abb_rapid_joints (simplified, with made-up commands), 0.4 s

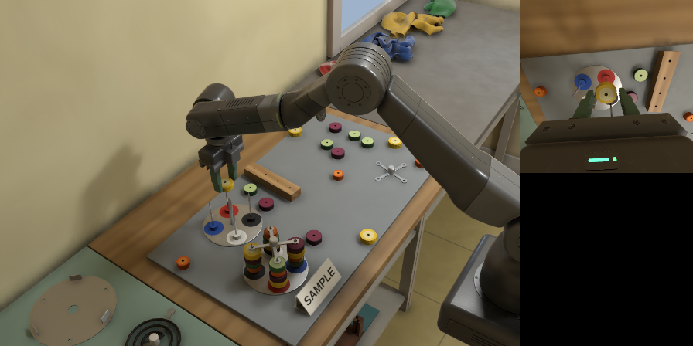R joints -16 60 46 0 73 16, 735 122 116, 0 0 -100, 1 -100 0, 46. Torso joints 449. Base. Camera -3 862 983, 50 -59 -63, -79 -60 -6
MoveAbsJ [-15.8,60.3,46.1,-0.2,73.3,15.5], v10, fine, tool0;
g_MoveTo 45.7;
Set_torso [449.3];
Set_base [0.0,0.0,0.0];

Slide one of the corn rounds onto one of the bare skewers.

MoveAbsJ [-15.7,60.0,44.8,-0.2,74.9,15.5], v30, fine, tool0;
